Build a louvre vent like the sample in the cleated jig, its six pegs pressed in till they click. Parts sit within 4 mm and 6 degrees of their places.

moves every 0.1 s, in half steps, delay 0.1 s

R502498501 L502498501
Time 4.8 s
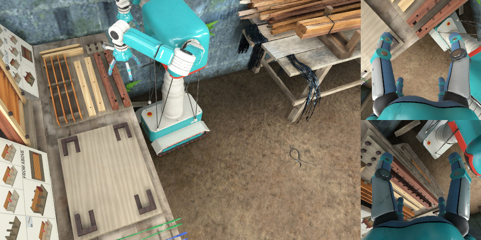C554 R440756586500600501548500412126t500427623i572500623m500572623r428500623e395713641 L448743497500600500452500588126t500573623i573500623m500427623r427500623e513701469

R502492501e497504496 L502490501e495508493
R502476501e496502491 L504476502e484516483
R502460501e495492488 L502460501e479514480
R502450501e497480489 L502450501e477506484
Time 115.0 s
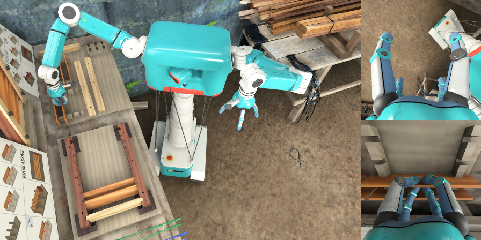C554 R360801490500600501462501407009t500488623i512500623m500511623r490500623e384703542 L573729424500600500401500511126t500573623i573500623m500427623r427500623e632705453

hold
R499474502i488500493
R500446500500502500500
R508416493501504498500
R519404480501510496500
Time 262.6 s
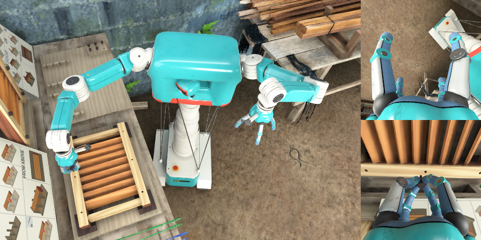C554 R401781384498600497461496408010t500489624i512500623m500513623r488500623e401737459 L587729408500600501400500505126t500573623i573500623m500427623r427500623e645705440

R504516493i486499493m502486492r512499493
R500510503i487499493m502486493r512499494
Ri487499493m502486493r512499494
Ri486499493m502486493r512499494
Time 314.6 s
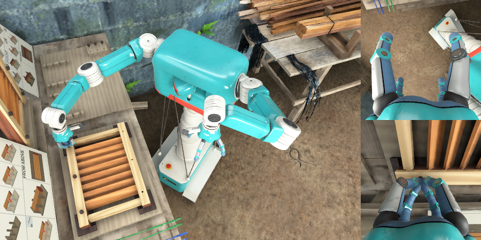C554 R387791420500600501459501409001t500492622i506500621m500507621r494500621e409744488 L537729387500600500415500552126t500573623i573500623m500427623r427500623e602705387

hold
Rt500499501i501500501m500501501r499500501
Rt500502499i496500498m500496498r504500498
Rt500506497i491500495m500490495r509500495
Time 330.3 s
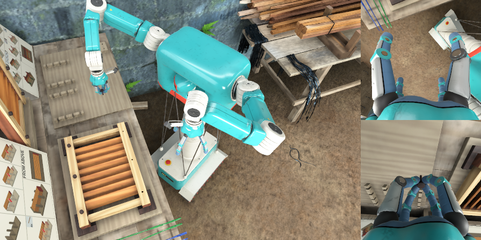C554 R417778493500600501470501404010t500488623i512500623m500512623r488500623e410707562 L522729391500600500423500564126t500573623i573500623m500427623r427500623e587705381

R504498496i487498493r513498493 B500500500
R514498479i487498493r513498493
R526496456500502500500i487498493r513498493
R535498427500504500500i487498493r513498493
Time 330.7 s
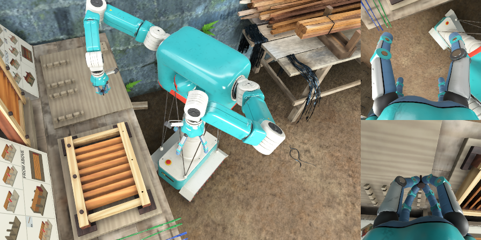C554 R418778491500600501470501404010t500488623i512500623m500512623r488500623e410706560 L523729391500600500423500564126t500573623i573500623m500427623r427500623e588705382

R545500410498504500500i487498493r513498493
R554500403i487498493r513498493
R554498401498504502500i487498493r513498493e509492384
R554498399498504502500i487498493r513498493
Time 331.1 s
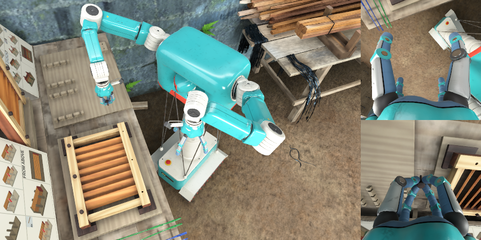C554 R427778473500600501468501405010t500488623i512500623m500512623r488500623e408706540 L522729391500600500423500564126t500573623i573500623m500427623r427500623e587705382

R554498399498504500500i487498493r513498493
R554500403498504500500i487498493r513498493
R554500401498504500500i487498493r513498493
R552498400498504502500i487498493r513498493e545506404
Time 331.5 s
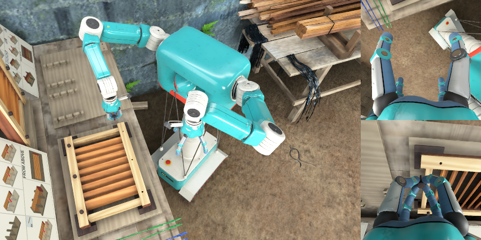C554 R438779451499600500465500406010t500488623i512500623m500512623r488500623e413706516 L522729391501600500423500564126t500573623i573500623m500427623r427500623e587705381

R554498401496504502500i487498493r513498493e553508407
R554498401496504502500i487498493r513498493e559514409
R554500401498504500500i487498493r513498493e565522414
R552498400498504500500i487498493r513498493e574522415
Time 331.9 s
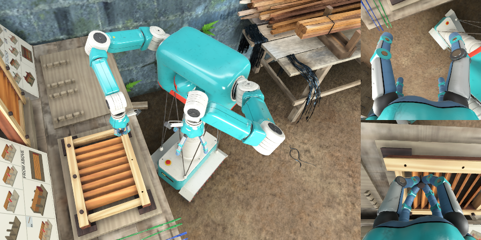C554 R449779429499600499462499407010t500488623i512500623m500512623r488500623e424709495 L522729391501600500423500564126t500573623i573500623m500427623r427500623e587705381

R551502404i487498493r513498493
R544504418498504502500i487498493m500487494r513498493
R532510441i487498493r513498493
R517516467i487498493r513498493
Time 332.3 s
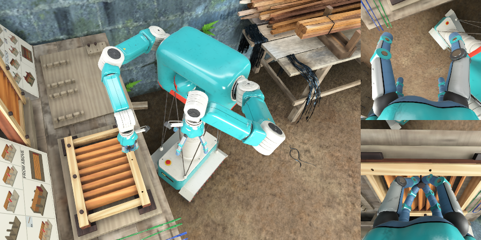C554 R459780409498600499460499408010t500488623i512500623m500512623r488500623e440715478 L522729391500600500423500564126t500573623i573500623m500427623r427500623e587705381

R507520489i487498493r513498493
Ri487498493r513498493
R500500500498500500500i487498493r513498493
Ri487498493m500487493r513498493
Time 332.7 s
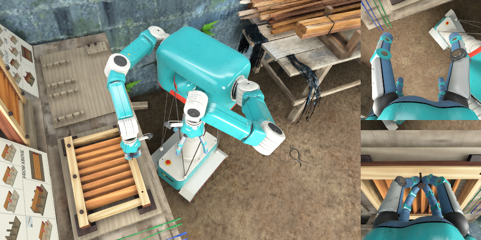C554 R462784404498600499459498409010t500488623i512500623m500512624r488500623e445719475 L522729391501600500423500564126t500573623i573500623m500427623r427500623e587705381

Ri487498493r513498493
Ri487498493r513498493
Ri487498493r513498493
Ri487498493r513498493
Ri487498493r513498493
Ri487498493r513498493
Ri487498493r513498493
Ri487498493r513498493
R498498502504500496500i487498493r513498493
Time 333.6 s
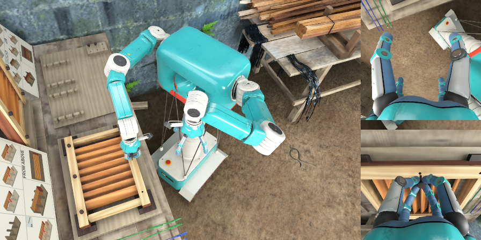C554 R462784404498600498459497409010t500488623i512500623m500512624r488500623e445719475 L522729391500600500423500564126t500573623i573500623m500427623r427500623e587705381

R496500502507500495500i487498493r513498493
R498504502i487498493r513498493
R500506502i487498493r513498493
R502506502i487498493r513498493
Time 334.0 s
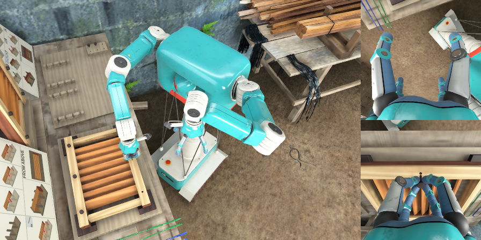C554 R461784404501600501459501409010t500488623i512500623m500512624r488500623e446720474 L522729391500600500423500564126t500573623i573500623m500427623r427500623e587705381

R502504502i487498493r513498493
R502504500i487498493r513498493
R500506500i487498493r513498493
R500506502i487498493r513498493
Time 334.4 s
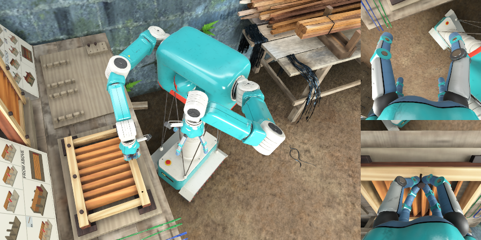C554 R461786404501600501459501409010t500488623i512500623m500512624r488500623e446721474 L522729391500600500423500564126t500573623i573500623m500427623r427500623e587705381

R502506502i487498493r513498493
R502506502i487498493r513498493
R504508502i487498493r513498493
R502508502i487498493r513498493
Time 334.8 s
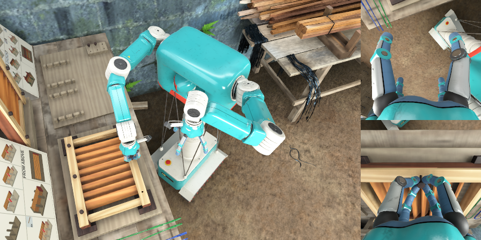C554 R461788404501600501459501409010t500488623i512500623m500512624r488500623e446722474 L522729391500600500423500564126t500573623i573500623m500427623r427500623e587705381

R502508502i487498493r513498493
R502508502i487498493r513498493
R502508502i487498493r513498493
R502506502i487498493r513498493
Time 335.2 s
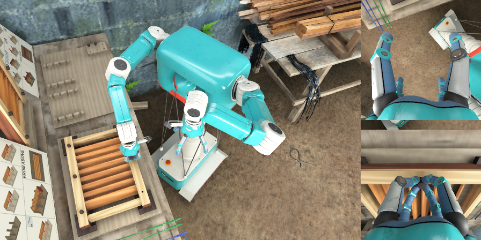C554 R461790404501600501459501409010t500488623i512500623m500512624r488500623e445723474 L522729391500600500423500564126t500573623i573500623m500427623r427500623e587705381

Ri487498493r513498493
Ri487498493r513498493
Ri487498493r513498493
Rt500506497i492499496m500491496r508499496
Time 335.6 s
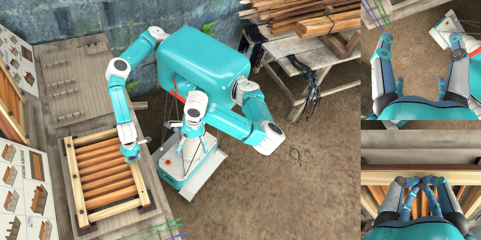C554 R461791404501600501459501409010t500488623i512500623m500512624r488500623e445724474 L522729391500600500423500564126t500573623i573500623m500427623r427500623e587705381

Rt500502499i498500499m500498499r502500499
Rt500499500i501500500m500501500r499500500
Rt500498500i502500500m500502500r498500500
Rt500496500i503500500m500503500r497500500
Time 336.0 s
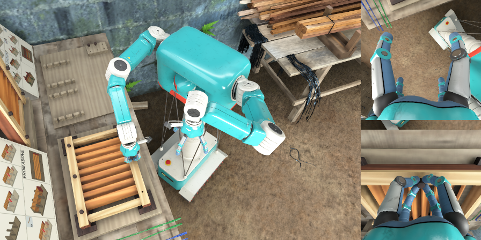C554 R461791404501600501459501409013t500487623i513500623m500513624r487500623e445724474 L522729391500600500423500564126t500573623i573500623m500427623r427500623e587705381

Ri503500500m500503500r497500500
Rt500498500
Rm500502500r498500500
R502492502
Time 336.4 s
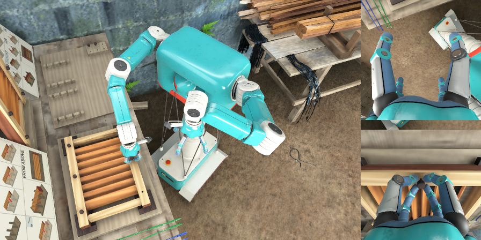C554 R461791405501600501459501409019t500484623i516500623m500516624r484500623e445724474 L522729391500600500423500564126t500573623i573500623m500427623r427500623e587705381

R502482502m500501499
R500472500t500499500
R500472500
R500478502
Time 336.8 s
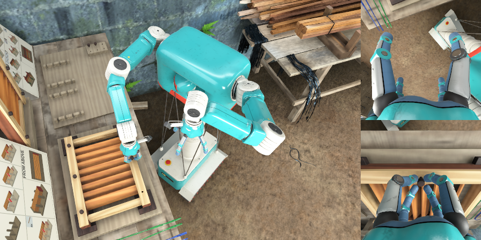C554 R461788405501600501459501409020t500483623i517500623m500517623r483500623e445722474 L522729391500600500423500564126t500573623i573500623m500427623r427500623e587705381

R502488502
hold
hold
hold
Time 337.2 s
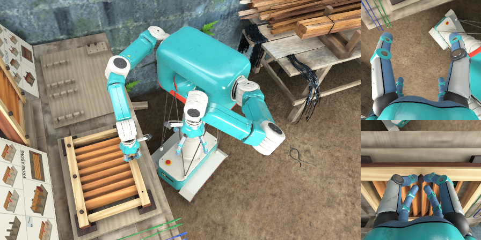C554 R461786405501600501459501409021t500483623i517500623m500517623r483500623e445721474 L522729391500600500423500564126t500573623i573500623m500427623r427500623e587705381

R500494500t500505500i495500500m500496500r506500500
hold
R502494502t500505500i495500500m500495500r506500500
Rt500505500i495500500m500495500r504500500
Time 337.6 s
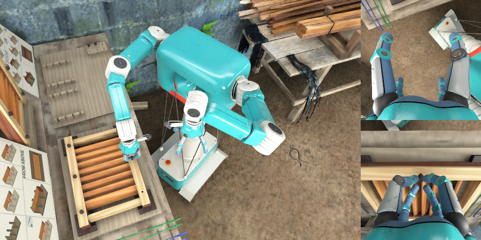C554 R461785404501600501459501409016t500486623i514500623m500515623r486500624e445721474 L522729391500600500423500564126t500573623i573500623m500427623r427500623e587705381

Rt500502500i498500499m500497500r502500499
R500500500t500504498i493500497m500495498r507500497
R500504500t500501500i499500500m500498500r501500500e504498498
R502508502t500503499i496500498m500496498r505500498
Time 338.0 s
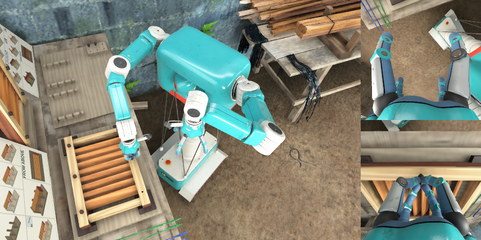C554 R461785404501600501459501409007t500490623i509500622m500511623r491500623e445721474 L522729391500600500423500564126t500573623i573500623m500427623r427500623e587705381

R502512502t500506498i492500496m500492496r508500496
R502516502t500500501i501500500m500500501r499500500
R500520502i502500501m500501501
R502522502t500499500
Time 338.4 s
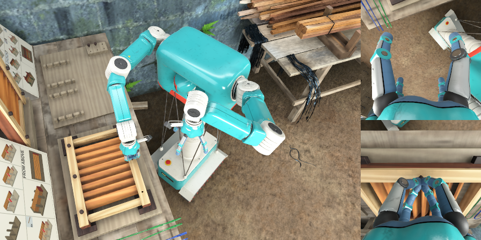C554 R461788404501600501459501409003t500492623i507500622m500508622r493500622e446722474 L522729391500600500423500564126t500573623i573500623m500427623r427500623e587705381

R502528502t500499500i501500501
R500528500502500500500m500502502r497500502
R500522502t500499500i502500502
R500516502
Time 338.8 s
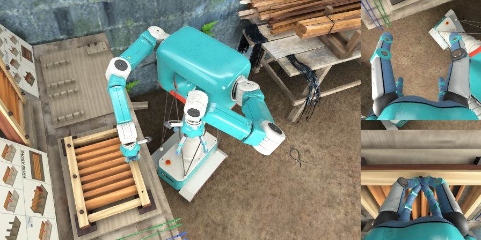C554 R461791404501600501459501409003t500491623i508500622m500508622r492500622e446723473 L522729391500600500423500564126t500573623i573500623m500427623r427500623e587705381

R500502502m500503502r496500502
R500490502
R500488502t500501500i503500502m500503502r497500502
Ri501500500m500501500r500500501
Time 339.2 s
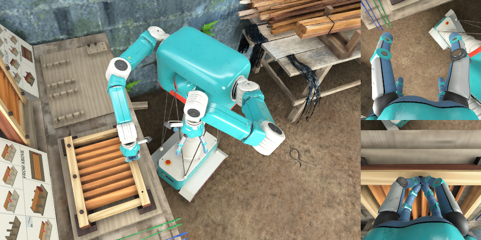C554 R461790404501600501459501409006t500490623i509500623m500510623r490500623e446723474 L522729390501600500423500564126t500573623i573500623m500427623r427500623e587705381

R502494502m500499499r501500499
Ri499500499r502500499
R502492500t500496500i503500500m500503500r497500499
R500474504t500489500i510500500m500510500r490500500
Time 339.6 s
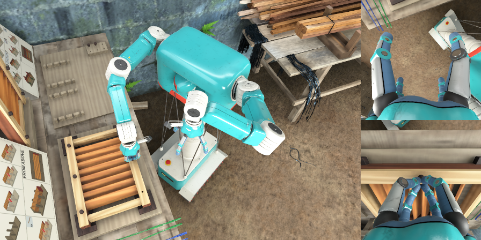C554 R461789404501600501459501409005t500491623i510500623m500510623r490500623e446723474 L522729391500600500423500564126t500573623i573500623m500427623r427500623e587705381

R495458512
R478460544e452460536
R458472580500498500500e419452565
R446486599e410458582
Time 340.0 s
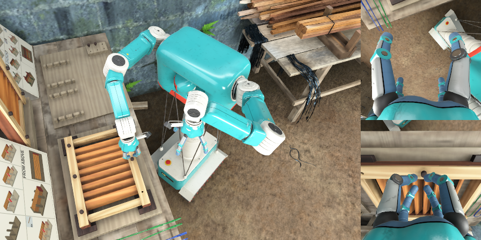C554 R459783408500600501459501409024t500481623i518500623m500518623r482500623e441718477 L522729390500600500423500564126t500573623i573500623m500427623r427500623e587705381

R444494605500498500500
R444498605500496500500
R444498607
R444498607502498500500e442484599
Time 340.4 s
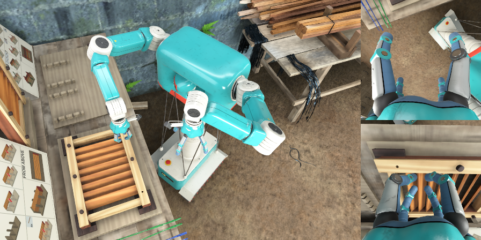C554 R447782430500600500461501408026t500480623i520500623m500520623r480500623e423710496 L522729391500600500423500564126t500573623i573500623m500427623r427500623e587705381

R444498607502498500500e452484600
R444498605502496500500e460486603
R444498607
R444498607500496500500
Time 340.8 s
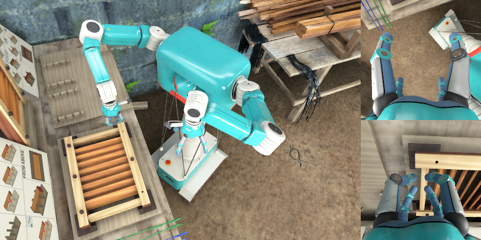C554 R435782453500600501463501407026t500480623i520500623m500520623r480500623e412707518 L522729391500600500423500564126t500573623i573500623m500427623r427500623e587705381

R444498607
R444498607502498500500
R444498601502498500500
R451498588
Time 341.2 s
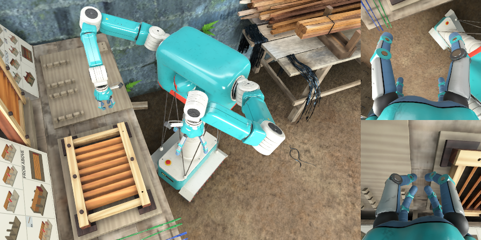C554 R423782476501600501465501406026t500480623i520500623m500520623r480500623e407708543 L522729391500600500423500564126t500573623i573500623m500427623r427500623e587705381

R463498575500498500500
R475498552
R483498533502498500500
R491498515
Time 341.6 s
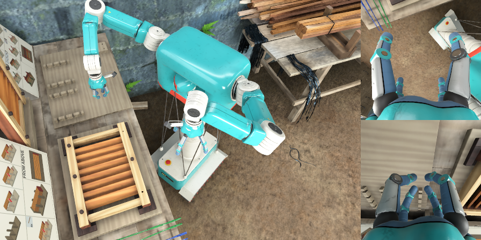C554 R414782491501600500466501406026t500480623i520500623m500520623r480500623e409709561 L522729391500600500423500564126t500573623i573500623m500427623r427500623e587705381

R497496506
hold
hold
B499500499
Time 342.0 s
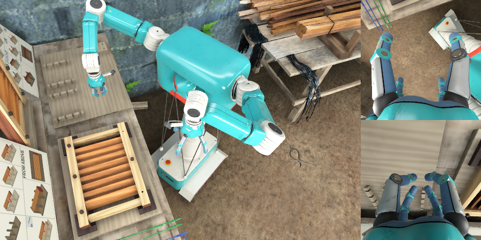C554 R413782493501600501467502406026t500480623i520500623m500520623r480500623e410709563 L522729391500600500423500564126t500573623i573500623m500427623r427500623e587705381

B494500489
B487500472
R503496506 B480500458
L502494506 B478499454
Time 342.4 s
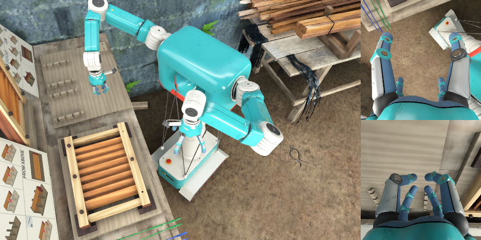C554 R414782499501600502463502407026t500480623i520500623m500520623r480500623e414709569 L520730393501600501425500566126t500573623i573500623m500427623r427500623e585705382

R502498502 B482497459
B491496472
hold
R500498496 L502500498
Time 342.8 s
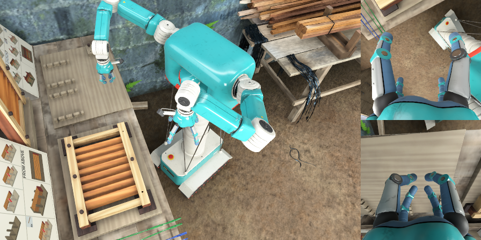C554 R420782517501600501455501411026t500480623i520500623m500520623r480500623e425709586 L515729401500600500432500573126t500573623i573500623m500427623r427500623e578705383

hold
hold
hold
hold
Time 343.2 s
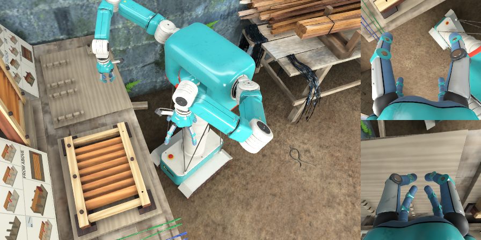C554 R420782518501600501454501411026t500480623i520500623m500520623r480500623e426709587 L514729401500600500433500574126t500573623i573500623m500427623r427500623e577705383

R493498520 B500500500
R486498547
R473502575500498500500
R466502596
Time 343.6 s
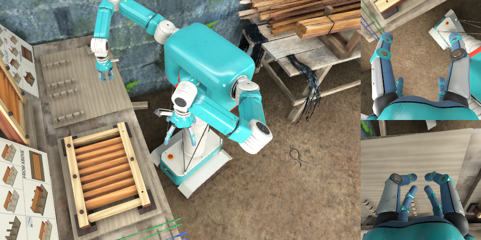C554 R418782522501600501454502411026t500480623i520500623m500520623r480500623e428709591 L513729401501600500433500574126t500573623i573500623m500427623r427500623e576705382

R463502608500496502500
R461502610
R459502610500498500500
R459502608500498500500
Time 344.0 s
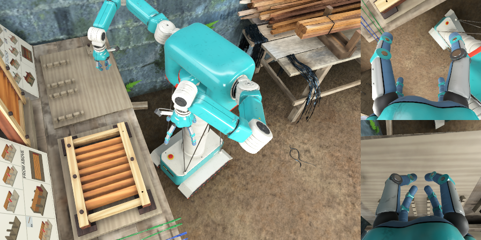C554 R410783544500600501456501410026t500480623i520500623m500520623r480500623e439711607 L513729401501600500433500574126t500573623i573500623m500427623r427500623e576705382

R461504610500496500500
R461504610
R459502608500498502500e537506530
R459502608500498502500e531508525
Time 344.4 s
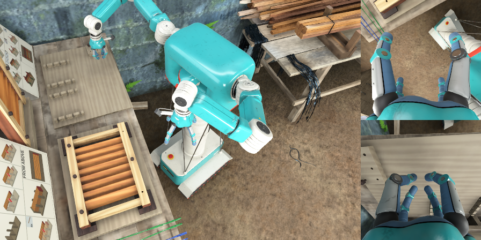C554 R401784567501600500458501409026t500480623i520500623m500520623r480500623e449711617 L513729401500600500433500574126t500573623i573500623m500427623r427500623e577705383

R459502610500496500500
R461504610500496500500
R461504608
R461502606500498502500
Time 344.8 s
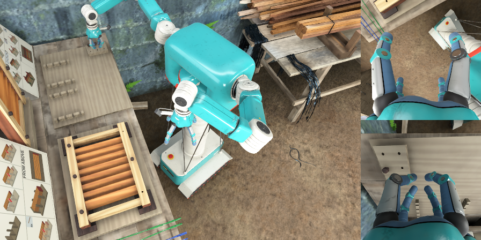C554 R392785590501600500460500408026t500480623i520500623m500520623r480500623e455712621 L513729401500600500433500574126t500573623i573500623m500427623r427500623e577705383

R466506592
R473512573502498502500
R486520543502498500500
R495522514
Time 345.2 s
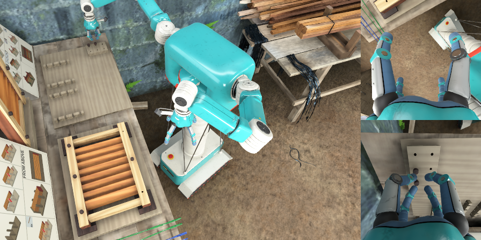C554 R385787610500600500461500408026t500480623i520500623m500520623r480500623e454712621 L513729401500600500433500574126t500573623i573500623m500427623r427500623e577705383

R498514504
hold
R502498500
hold
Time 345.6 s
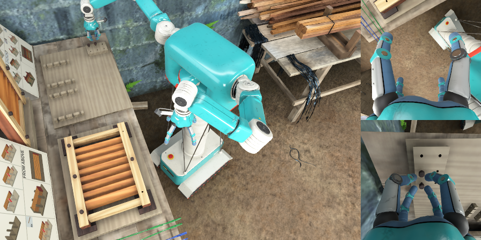C554 R384791612500600500461500408026t500480623i520500623m500520623r480500623e452712619 L513729401500600500433500574126t500573623i573500623m500427623r427500623e577705383

hold
hold
hold
hold
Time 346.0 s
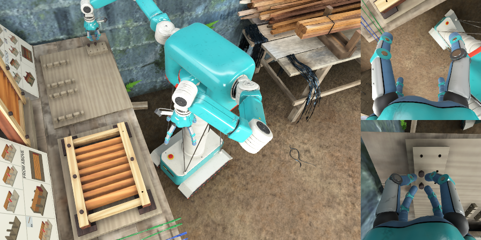C554 R384791612500600500461500408026t500480623i520500623m500520623r480500623e452712620 L513729401500600500433500574126t500573623i573500623m500427623r427500623e577705383

R500512498
R500526496502498500500
R500534498
R502536500
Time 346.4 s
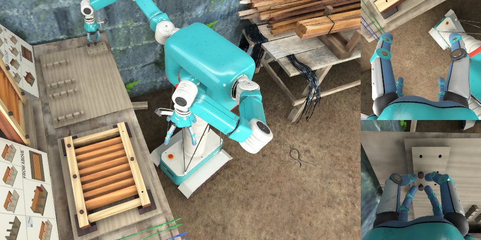C554 R384793612500600501462501408026t500480623i520500623m500520623r480500623e451712619 L514729401500600500433500574126t500573623i573500623m500427623r427500623e577705383

R500530500
R500522502
R500512502
R502502500
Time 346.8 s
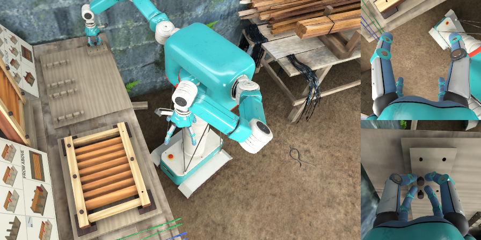C554 R384800612501600501462501407026t500480623i520500623m500520623r480500623e448713617 L513729401500600500433500574126t500573623i573500623m500427623r427500623e577705383

hold
hold
Rt500504500i495500500m500496500r505500500
Rt500505500m500495500
